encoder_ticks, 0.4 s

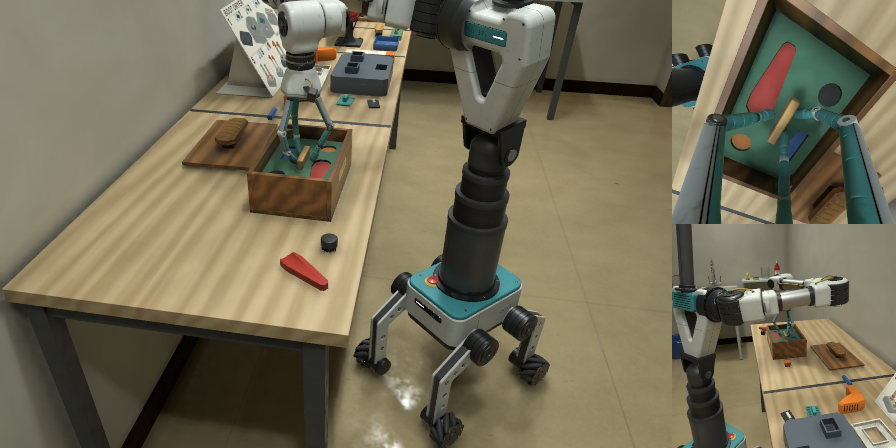R joints 107 51 -94 132 97 -89 127, 478 -150 84, 0 0 -100, 69 -72 0, 34, tips 0 -23 200, 20 12 200, -21 12 200. Torso joints 251. Base. Camera 1061 794 633, -49 -68 -55, -82 58 2
3269,2629,976,3553,3152,1041,3491,34,0,-23,200,20,12,200,-21,12,200,251,0,0,2048

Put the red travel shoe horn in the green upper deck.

3290,2624,982,3546,3176,1033,3490,42,0,-30,200,26,15,200,-26,15,200,251,0,0,2048
